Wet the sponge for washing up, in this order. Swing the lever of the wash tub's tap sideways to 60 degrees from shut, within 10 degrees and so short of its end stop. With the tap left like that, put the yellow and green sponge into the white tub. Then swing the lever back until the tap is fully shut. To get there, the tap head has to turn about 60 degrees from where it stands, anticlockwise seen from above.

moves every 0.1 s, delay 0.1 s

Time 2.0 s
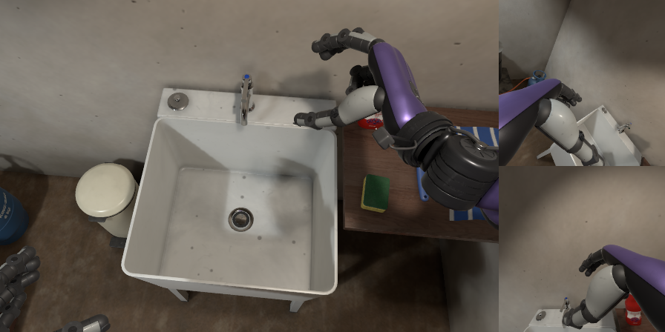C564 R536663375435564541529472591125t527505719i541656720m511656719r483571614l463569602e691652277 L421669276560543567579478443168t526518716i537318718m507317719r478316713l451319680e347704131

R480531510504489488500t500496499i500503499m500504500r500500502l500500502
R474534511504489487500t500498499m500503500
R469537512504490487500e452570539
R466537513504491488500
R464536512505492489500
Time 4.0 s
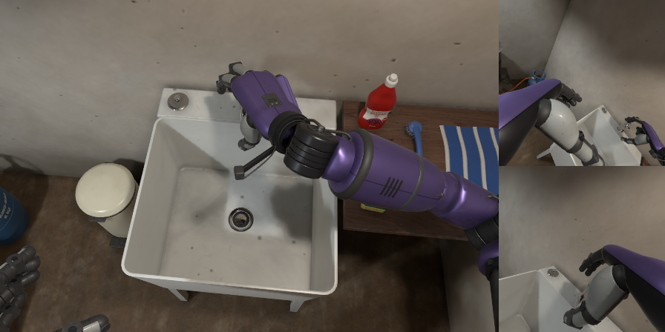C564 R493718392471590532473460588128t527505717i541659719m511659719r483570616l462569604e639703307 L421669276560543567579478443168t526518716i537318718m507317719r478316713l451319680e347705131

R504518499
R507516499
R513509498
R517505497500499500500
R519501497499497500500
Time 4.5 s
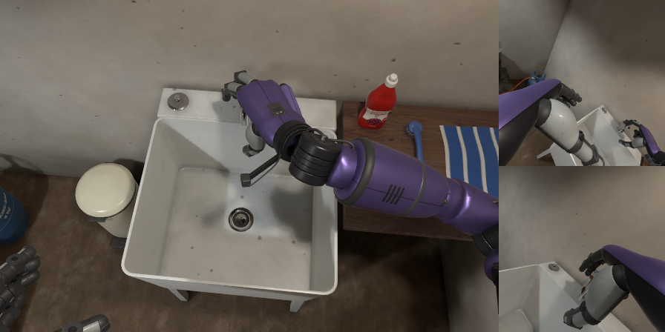C564 R497726392471590533473460587128t527505717i541659719m511659719r483570616l462569604e644705305 L421669276560543567579478443168t526518716i537318718m507317719r478316713l451319680e347704131

R520500497499496500500
R523499499499497500500
R524499500499497500500m498496500e513490496
R523499503499498500500m498494500e513489496
R523499505499498501500m497494500e511491496
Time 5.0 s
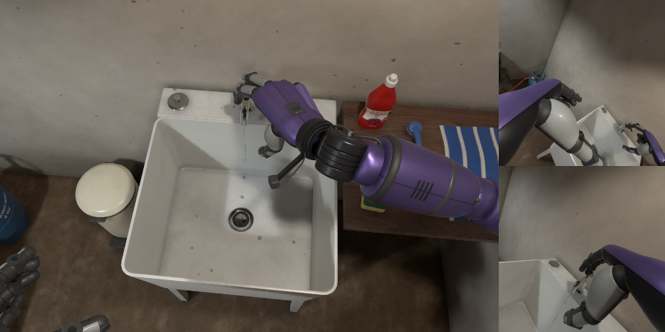C564 R507726391469590530465460585130t527505717i541659719m513663719r483570616l462569604e657697300 L421669276560543567579478443168t526518716i537318718m507317719r478316713l451319680e347704131

R523500506499498501500m497494499
R523500507499498501500m497494499
R521499510499498501500m497495500
R520499511499499501500
R514499508
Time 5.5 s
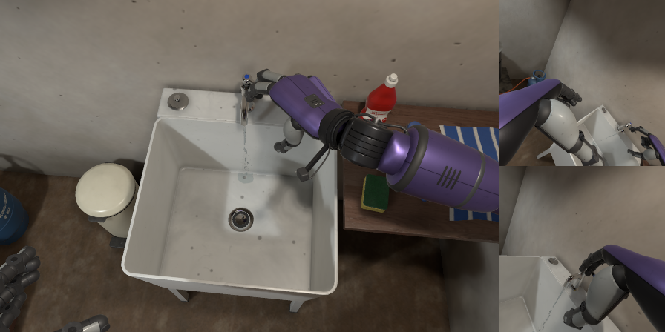C564 R516726394466590527457460581127t527505717i541659719m512657719r483570616l462569604e668688295 L421669275560543567579478443168t526518716i537318718m507317719r478316713l451319680e347704131

Rm497499500
hold
Rm497501500
Rm497502501
hold
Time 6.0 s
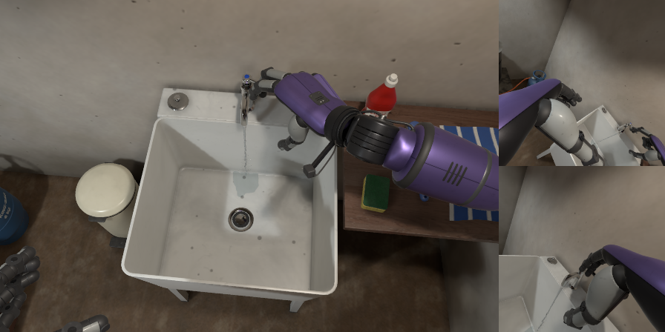C564 R518726395466590526458460581127t527505717i541659719m511656719r483570616l462569604e670686294 L421669275560543567579478443168t526518716i537318718m507317719r478316713l451319680e347704131

Rm498502500
Rm498502500
Rm498503500
hold
hold
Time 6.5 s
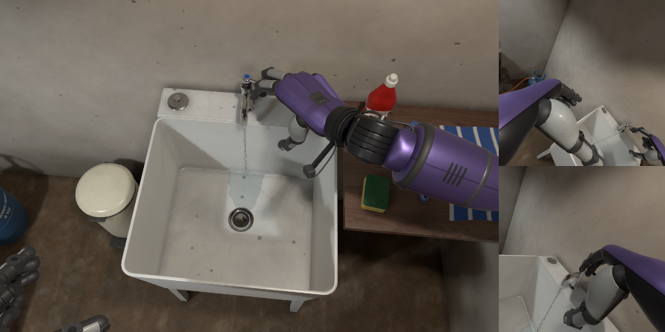C564 R518726395466590527458460581128t527505717i541659719m510657719r483570616l462569604e670686294 L421669275560543567579478443168t526518716i537318718m507317719r478316713l451319680e347704131

Rm499503500
Rm499504500
hold
hold
hold
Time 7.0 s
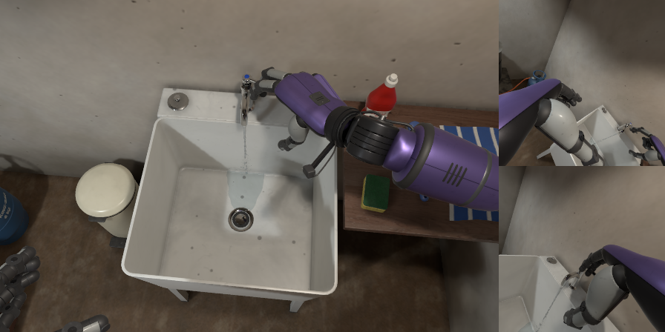C564 R518726395466590527458460581128t527505717i541659719m511658719r483570616l462569604e670686294 L421669275560543567579478443168t526518716i537318718m507317719r478316713l451319680e347704131

Rm499504500
hold
Rm499505500
hold
hold
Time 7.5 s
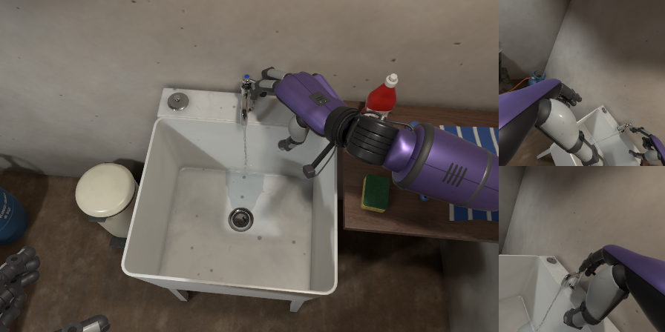C564 R518726395466590527458460582128t527505717i541659719m511658719r483570616l462569604e670686294 L421669275560543567579478443168t526518716i537318718m507317719r478316713l451319680e347704131

hold
hold
Rm498505500
hold
hold
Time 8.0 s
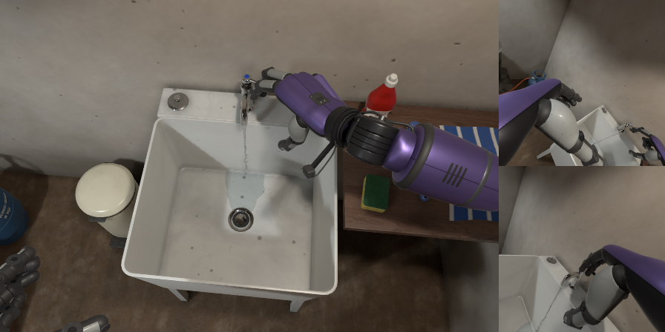C564 R518726395466590527458460582128t527505717i541659719m511659719r483570616l462569604e670686294 L421669275560543567579478443168t526518716i537318718m507317719r478316713l451319680e347704131

Rm498505500
hold
hold
Rm499505500
hold
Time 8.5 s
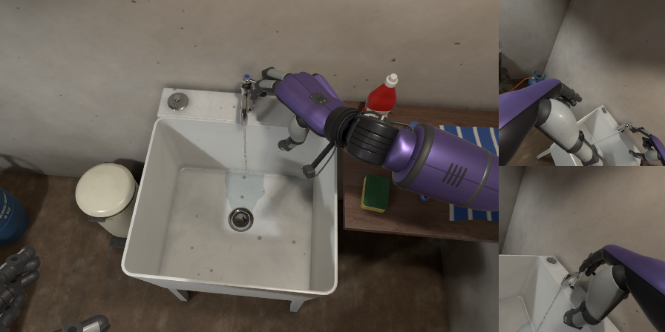C564 R518726395466590527458460582128t527505717i541659719m511659719r483570616l462569604e670686294 L421669275560543567579478443168t526518716i537318718m507317719r478316713l451319680e347704131

hold
hold
Rm499506500
hold
hold
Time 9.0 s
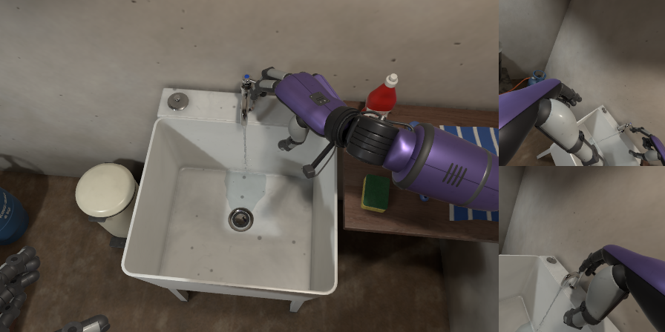C564 R518726395466590527458460582128t527505717i541659719m511659719r483570616l462569604e670686294 L421669275560543567579478443168t526518716i537318718m507317719r478316713l451319680e347704131

Rm499505500
hold
hold
hold
hold
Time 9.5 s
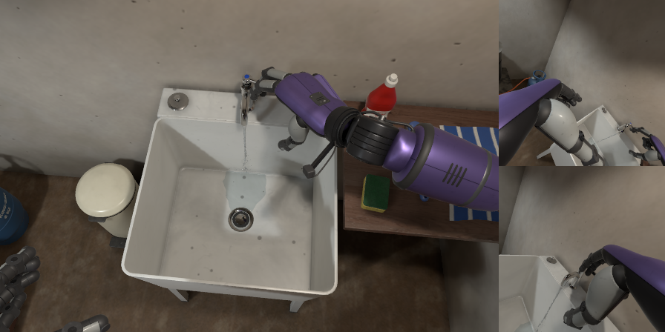C564 R518726395466590527458460582129t527505717i541659719m511660719r483570616l462569604e670686294 L421669275560543567579478443168t526518716i537318718m507317719r478316713l451319680e347704131

Rm498504500
hold
hold
hold
hold
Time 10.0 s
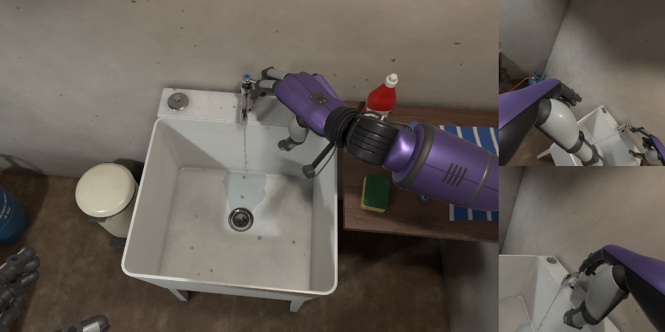C564 R518726395466590527458460582129t527505717i541659719m511660719r483570616l462569604e670686294 L421669275560543567579478443168t526518716i537318718m507317719r478316713l451319680e347704131

hold
hold
Rm499503500
hold
hold
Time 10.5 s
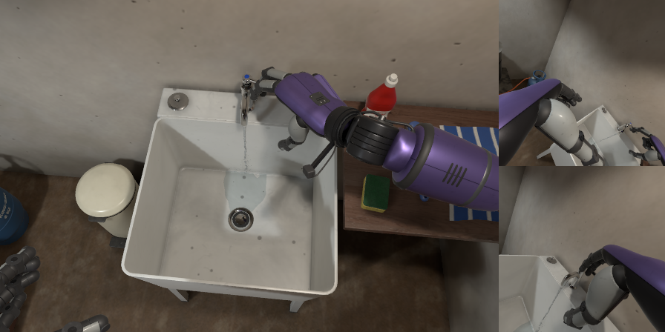C564 R518726395466590527458460582129t527505717i541659719m511660719r483570616l462569604e670686294 L421669275560543567579478443168t526518716i537318718m507317719r478316713l451319680e347704131

hold
hold
hold
Rm498503500
hold
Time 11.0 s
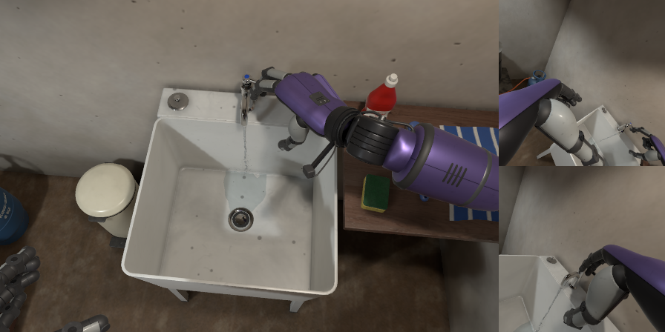C564 R518726395466590527458460582129t527505717i541659719m511660719r483570616l462569604e670686294 L421669275560543567579478443168t526518716i537318718m507317719r478316713l451319680e347704131

hold
hold
hold
hold
hold
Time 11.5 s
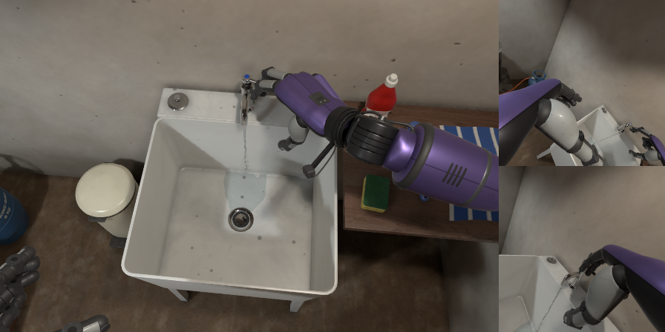C564 R518726395466590527458460582129t527505717i541659719m511659719r483570616l462569604e670686294 L421669275560543567579478443168t526518716i537318718m507317719r478316713l451319680e347704131

Rm499502500
hold
hold
hold
R502499501
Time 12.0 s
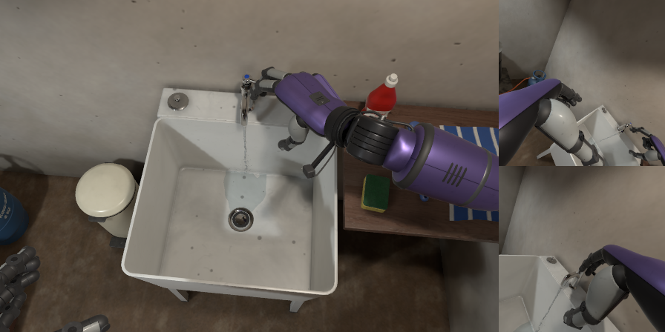C564 R518726395466590527458460582128t527505717i541659719m511659719r483570616l462569604e670686294 L421669275560543567579478443168t526518716i537318718m507317719r478316713l451319680e347704131

hold
hold
hold
hold
hold
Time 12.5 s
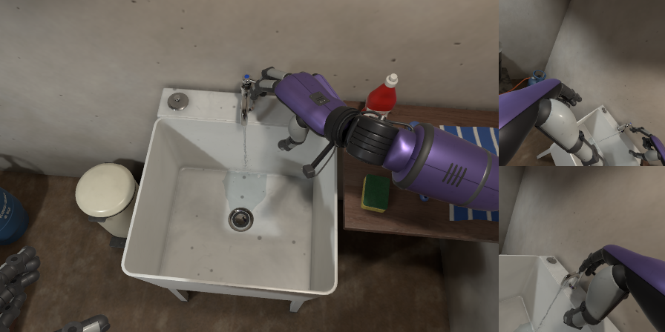C564 R518726395466590527458460582128t527505717i541659719m511659719r483570616l462569604e670686294 L421669275560543567579478443168t526518716i537318718m507317719r478316713l451319680e347704131

hold
hold
hold
Rm498502501
hold
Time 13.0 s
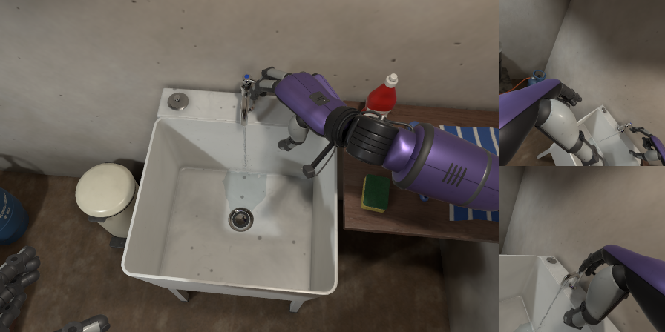C564 R518726395466590527458460582128t527505717i541659719m511659719r483570616l462569604e670686294 L421669275560543567579478443168t526518716i537318718m507317719r478316713l451319680e347704131

hold
hold
hold
hold
hold
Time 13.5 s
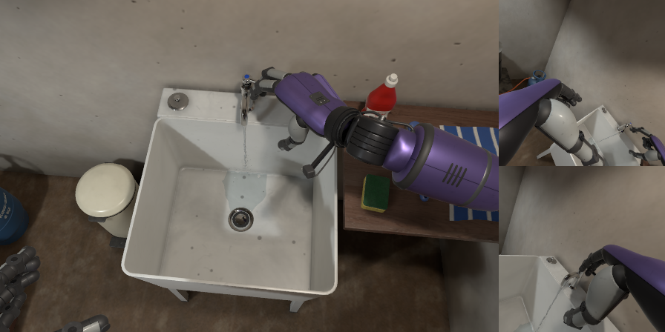C564 R518726395466590527458460582128t527505717i541659719m511659720r483570616l462569604e670686294 L421669275560543567579478443168t526518716i537318718m507317719r478316713l451319680e347704131

Rm499502499
hold
hold
hold
hold
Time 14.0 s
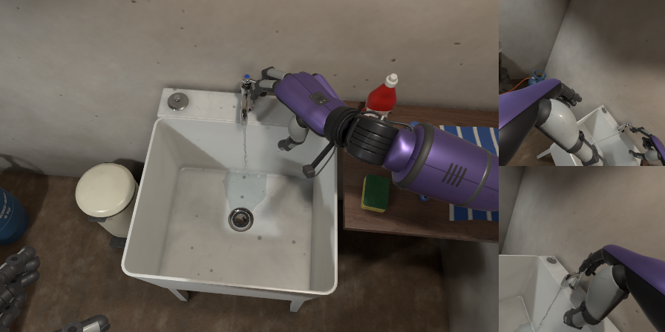C564 R518726395466590527458460582128t527505717i541659719m511659719r483570616l462569604e670686294 L421669275560543567579478443168t526518716i537318718m507317719r478316713l451319680e347704131

hold
hold
hold
hold
hold
